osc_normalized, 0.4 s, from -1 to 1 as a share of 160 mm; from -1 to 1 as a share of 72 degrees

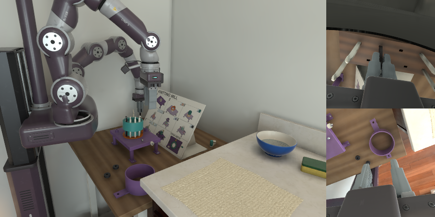R 330 -233 353, 0 0 -100, 1 -100 0, 36. L 465 397 106, -2 0 -100, 97 24 -2, 7. Base. Camera 84 -978 599, 35 88 -32, 93 -37 1

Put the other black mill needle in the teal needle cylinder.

[0.000, 0.000, 0.000, 0.000, 0.000, 0.000, 0.23, -0.048, -0.085, 0.340, 0.000, 0.001, -0.204, 1.00, 0.000, 0.000, 0.000]
